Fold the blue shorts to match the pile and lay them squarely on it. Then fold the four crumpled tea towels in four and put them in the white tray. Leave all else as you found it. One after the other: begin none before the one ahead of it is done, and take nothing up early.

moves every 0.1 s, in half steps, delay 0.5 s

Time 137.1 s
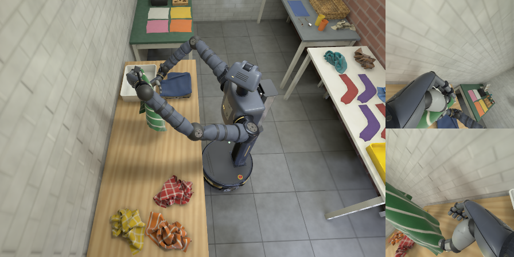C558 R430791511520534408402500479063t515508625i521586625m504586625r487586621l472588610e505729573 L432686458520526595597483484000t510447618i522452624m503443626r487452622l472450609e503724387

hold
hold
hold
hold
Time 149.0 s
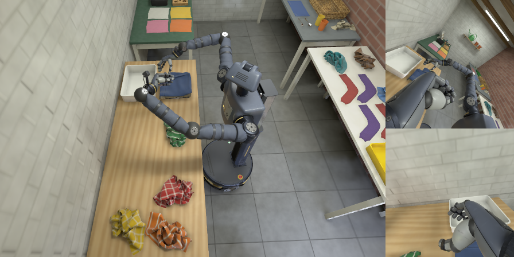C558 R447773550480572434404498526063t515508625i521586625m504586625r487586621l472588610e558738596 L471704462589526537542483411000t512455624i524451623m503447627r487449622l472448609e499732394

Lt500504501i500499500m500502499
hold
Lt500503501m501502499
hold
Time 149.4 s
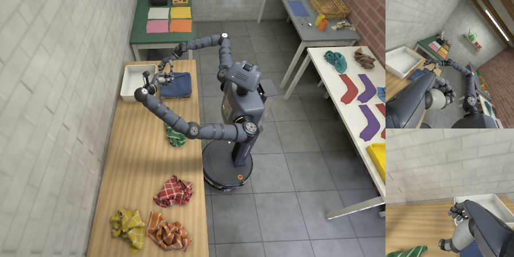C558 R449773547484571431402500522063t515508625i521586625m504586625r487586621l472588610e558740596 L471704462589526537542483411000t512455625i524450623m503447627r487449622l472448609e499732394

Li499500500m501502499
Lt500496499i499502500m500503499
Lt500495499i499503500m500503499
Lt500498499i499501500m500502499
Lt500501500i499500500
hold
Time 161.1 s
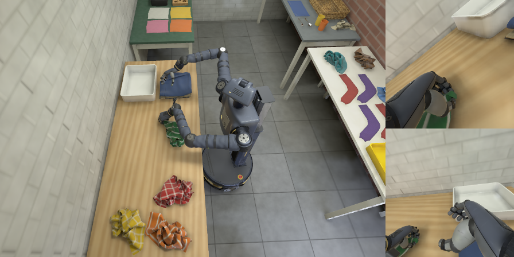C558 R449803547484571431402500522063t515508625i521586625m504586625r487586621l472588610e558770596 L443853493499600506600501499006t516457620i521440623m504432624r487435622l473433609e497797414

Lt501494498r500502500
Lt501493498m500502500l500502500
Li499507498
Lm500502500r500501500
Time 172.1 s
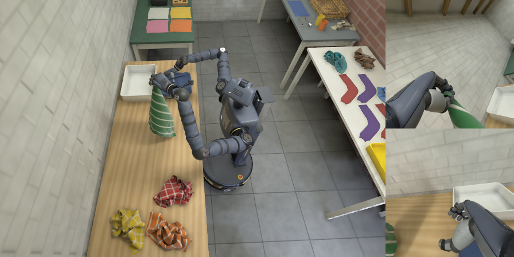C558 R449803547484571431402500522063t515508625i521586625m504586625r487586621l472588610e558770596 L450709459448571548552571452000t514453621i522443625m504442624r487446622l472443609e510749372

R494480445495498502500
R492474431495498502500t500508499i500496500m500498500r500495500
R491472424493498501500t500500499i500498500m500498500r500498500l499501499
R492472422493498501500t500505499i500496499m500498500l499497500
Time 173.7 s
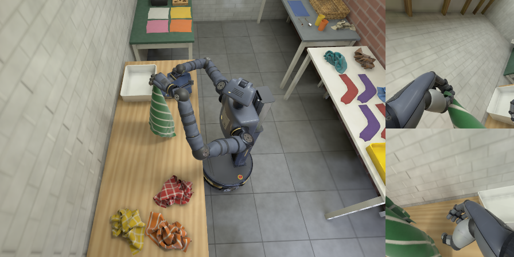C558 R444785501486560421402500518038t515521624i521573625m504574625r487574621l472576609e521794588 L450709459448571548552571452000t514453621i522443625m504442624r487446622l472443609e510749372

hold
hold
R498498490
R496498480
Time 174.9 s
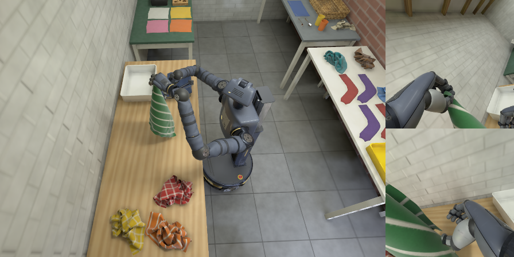C558 R441781482486557419401500516038t514520624i521573625m504574625r487574621l472576609e504799575 L450709459448571548552571452000t514453621i522443625m504442624r487446622l472443609e510749372

R497500487
hold
hold
hold
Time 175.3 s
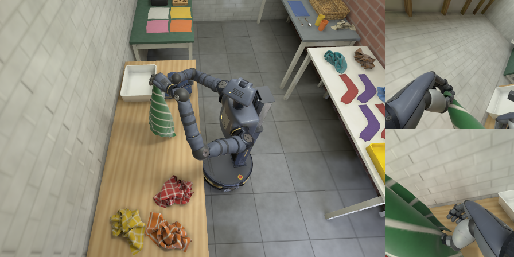C558 R438780473486557419401500516038t514520624i521573625m504574625r487574621l472576609e497800568 L450709459448571548552571452000t514453621i522443625m504442624r487446622l472443609e510749372

hold
Rt501502500m500499500r500494500l500494500
R503500499t501510498i500496499m500497499
Rt500505500i500496500m500495500
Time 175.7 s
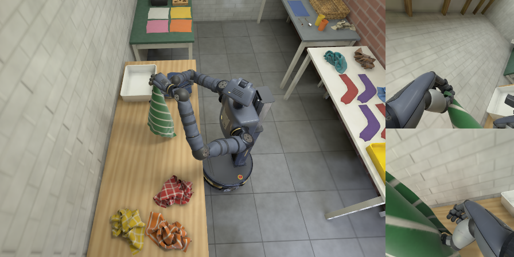C558 R437780471486557419401500517038t514520624i521573625m504574625r487574621l472576609e496800567 L450709459448571548552571452000t514453621i522443625m504442624r487446622l472443609e510749372

R503500499m500495500r500496500l500497500
Rt500500502i500497501m500496501
Rt500502501i500496500m500496500
Rt501508498i500496499m500497499r500497500l500496500
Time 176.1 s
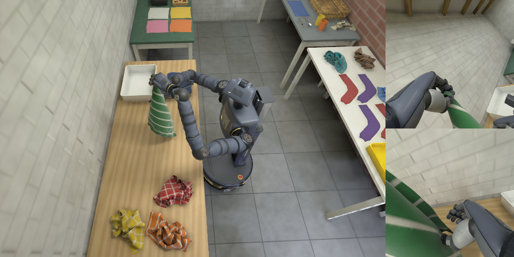C558 R438780471486557419401500516035t515523624i521572625m504573625r487570621l472572609e496800567 L450709459448571548552571452000t514453621i522443625m504442624r487446622l472443609e510749372

Rt500503500i500497500m500496500
Rt500503500i500496500m500496500r500497500l501496500
R503498499t499501501i500497501m500496500r500496500l501495500
Rt500503500i500496500m500495500r500496500
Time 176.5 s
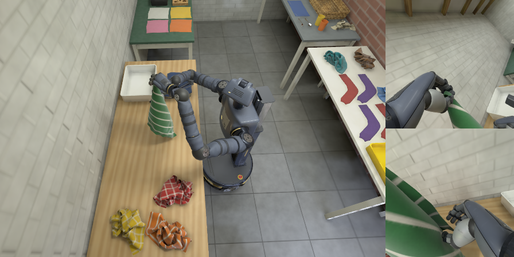C558 R438780471486557419401500517027t515526624i521568625m504568626r487566621l472569609e496800567 L450709459448571548552571452000t514453621i522443625m504442624r487446622l472443609e510749372

R503500499t500504500i500495500m500496500r500496500l500497500
R503500499t500504499i500498499m500499500r500495500l500496500
Rt501513496i500494498m500497498r500495500l500496500
Rt500502500i500499500m500499500
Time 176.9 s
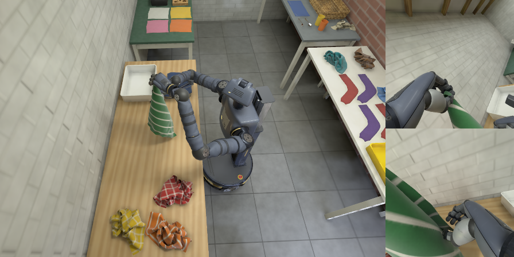C558 R438780471486557419401500517018t515530624i521564625m504563625r487563621l472565609e496800567 L450709459448571548552571452000t514453621i522443625m504442624r487446622l472443609e510749372

Rt501509497i500495499m500497499r500497500l500497500
Rt501513495i500492498m500495499
Rt502520492i500489496m500493498r500498500l500498500
Rt502519491i499489495
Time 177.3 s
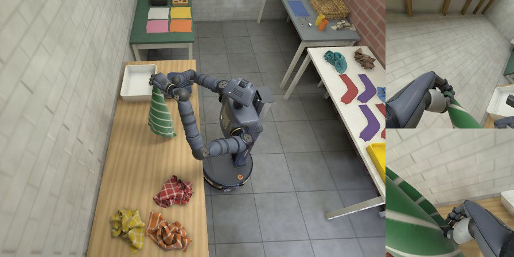C558 R438780471486557419401500516007t515537623i521558624m504559625r487557621l473559609e496800567 L450709459448571548552571452000t514453621i522443625m504442624r487446622l472443609e510749372

R502500501t502520491i499487495m501493497r500498500l500498500
Rl500498500
hold
Rt502520491i499485495m500493497r500498500l500498500
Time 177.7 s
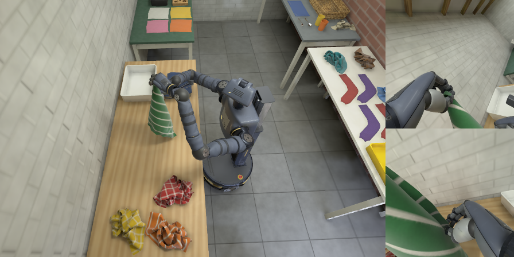C558 R438780471486557419401500517000t516542622i521556624m504556625r487554621l472556609e496800567 L450709459448571548552571452000t514453621i522443625m504442624r487446622l472443609e510749372

Rt502520490i499485494
Rm500492497
Rt502521490i499485494l500499500
hold
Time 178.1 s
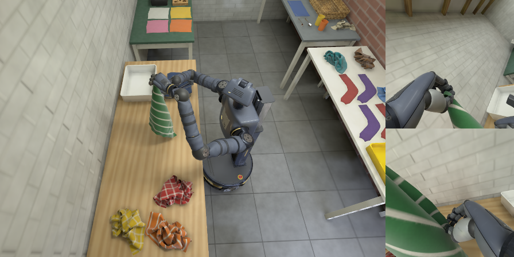C558 R439780471486557419401500517000t516543622i521557625m504555625r487552621l472554609e496800567 L450709459448571548552571452000t514453621i522443625m504442624r487446622l472443609e510749372

Rr500499500
Ri500484494
hold
hold
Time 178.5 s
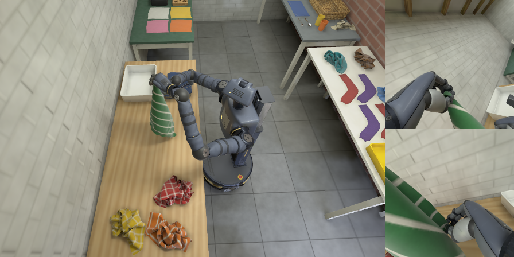C558 R439780471486557419401500517000t516543622i521556625m504555625r487551621l472552609e496800567 L450709459448571548552571452000t514453621i522443625m504442624r487446622l472443609e510749372

Rm501492496l500499500
Ri499484493
hold
Rt502522489
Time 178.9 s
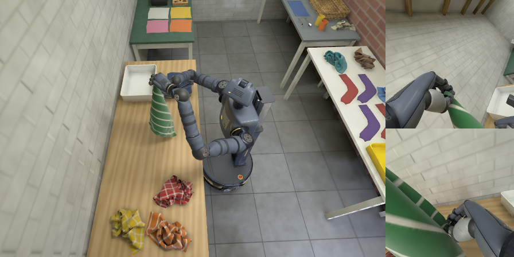C558 R439780471486557419401500517000t516543622i520556626m504554625r487550621l472552609e496800567 L450709459448571548552571452000t514453621i522443625m504442624r487446622l472443609e510749372

hold
hold
hold
hold
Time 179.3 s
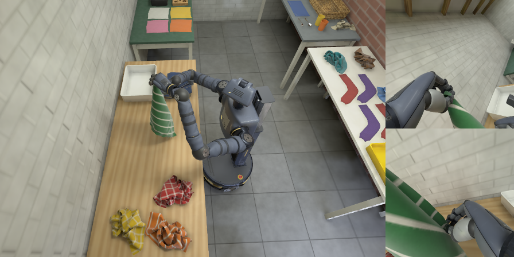C558 R439780471486557419401500516000t516543622i521556626m504554625r487550621l472551609e496800567 L450709459448571548552571452000t514453621i522443625m504442624r487446622l472443609e510749372

hold
hold
hold
hold
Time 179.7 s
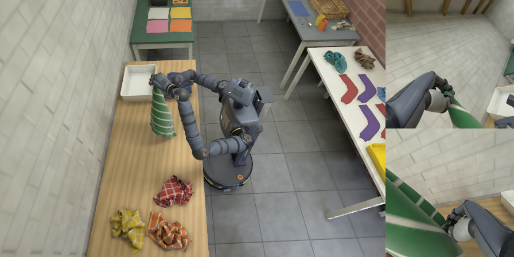C558 R439780471486557419401500516000t516543622i520556626m504554625r487550621l472551609e496800567 L450709459448571548552571452000t514453621i522443625m504442624r487446622l472443609e510749372

R502498501500502500500 L501500498
R504490509504502502500 L504500488500496500500
R506478519508504506500 L505500476502494501500
R512464530510506512500 L509498464501490503500
R516456539514506516500 L512498454501486503500
R518450545516508517500 L515498452501484503500
R517450542516508517500 L517500453501486503500
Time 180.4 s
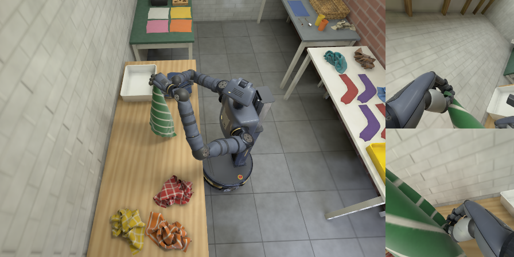C558 R439780472485558420402499517000t516543622i520556626m504554625r487550621l472551609e496799567 L450709458447571548552571453000t514453621i522443625m504442624r487446622l472443609e511749371

R520448537517508520500 L516500454501486503500
R520446532517508520500 L514500458501484503500
R521446526518508518500t502522490e504464509 L516500463503484504500
R522446522521506517500 L518500469502486501500
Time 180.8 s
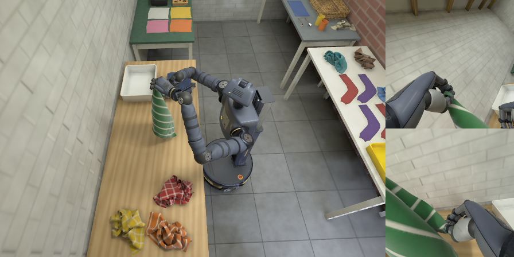C558 R441771480475563427403487522000t516543622i520556626m504554625r487550621l472551609e498794571 L452709449442569543555572459000t514453621i522443625m504442624r487446622l472443609e514750364

R522444518521504517500 L519502471502490501500
R522444513521504517500r500499500 L520502474501490503500
R522444513521504517500 L519504476501490503500
R523442512521504517500 L520504478501492503500
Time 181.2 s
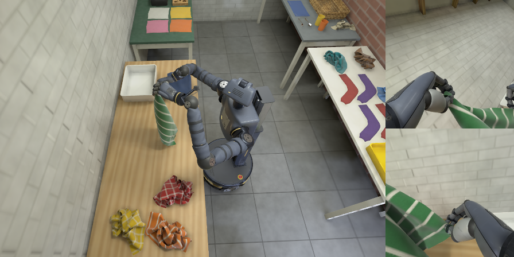C558 R445760487462567437408471525000t516543622i520556626m504554625r487550621l472551609e499787573 L455709440436567537557574466000t514453621i522443625m504442624r487446622l472443609e518751358

R525442512521504517500 L521504479501492503500
R526444511521502515500 L522506482501490503500
R527446509523502516500 L522506482501490503500
R528448507522504518500 L521508484501490503500e521498481
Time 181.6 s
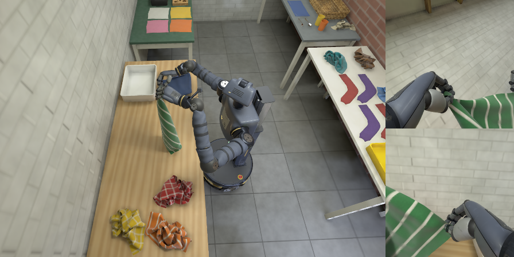C558 R450747492450571450414454521000t516544623i520556626m504554625r487549621l472551609e498779572 L460710433431565532559576472000t514453621i522443625m504441624r487446622l472443609e522751353

R529452505521504517500 L521508484501492503500
R531454504521502517500 L523508485501492503500
R532460503521500517500 L523508485501490503500
R533466501519498516500 L524508487501490503500
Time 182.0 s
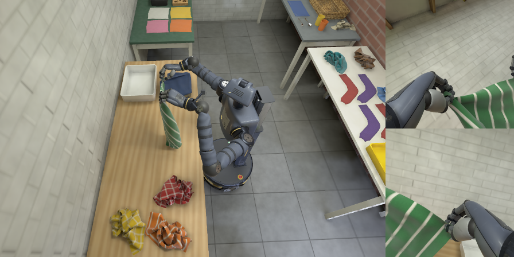C558 R455735495440571463421441514000t516544623i521556626m504554625r487549621l472551609e497771569 L464711429428563528559577477000t514453621i522443625m504441624r487446622l472443609e525752349

R535472502516494517500 L523510489501492503500
R539474502516488517500i499483493e519490516 L523512489500492504500
R541476503516486517500 L525516490500492504500
R540478504516488517500 L527518491500492504500
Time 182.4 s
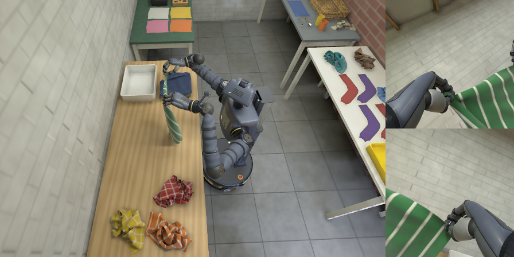C558 R461725496431567474429429505000t516544622i521556626m504554625r487549621l472551609e497764567 L469713426425561524558579481000t514452621i522443625m504441624r487446622l472443609e528752346

R534486504513490515500 L521514493501492503500
R526490502508492511500 L514510494502494501500
R514496503504494504500 L506506496
hold
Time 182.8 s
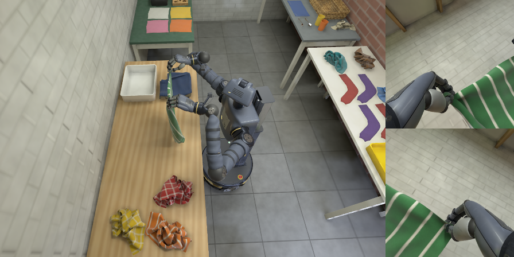C558 R468720496425562476438422492000t516544622i520556626m504554625r487549621l472551609e500761569 L473716424422559520557581484000t515452621i522444625m504441624r487446622l472443609e531753344

Rm500492497
hold
Rl500499500
Rt502522489r500499500
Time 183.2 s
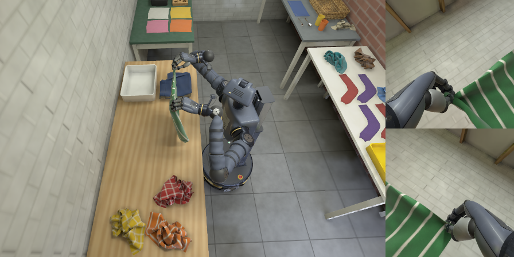C558 R474718496422558476445418483000t516545622i520556626m504553625r487549621l472551609e502761571 L477718423420558518556582488000t515452621i522444625m504441624r487446622l472443609e533753342

Ri500482493
hold
hold
Rt502522489m501492496
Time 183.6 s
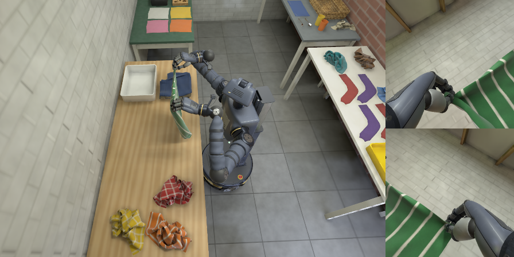C558 R474718496422558476445418483000t516545622i520556626m504552625r487549621l472550609e502761571 L477718423420558518556582488000t515452621i522444625m504441624r487446622l472443609e533753342

hold
hold
hold
hold
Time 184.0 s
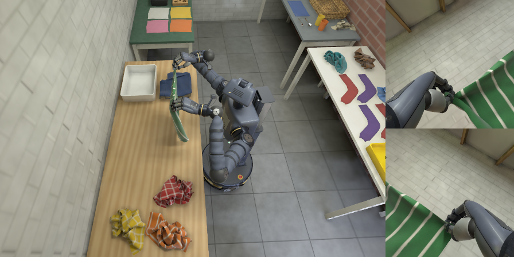C558 R474718496422558476445418483000t517545622i521556626m504552625r487548621l472550609e502761571 L477718423420558518556582488000t515452621i522444625m504441624r487446622l472443609e533753342

hold
hold
hold
hold
